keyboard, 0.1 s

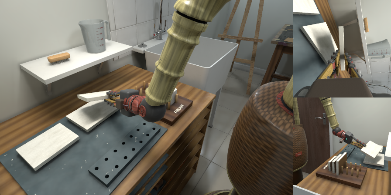R -156 435 641, -62 32 72, -3 -92 39, 15. Base. Camera 1310, 0 56 83, 100 1 0

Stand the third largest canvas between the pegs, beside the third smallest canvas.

> d5 r9 w4 k3 e6 j3 x15
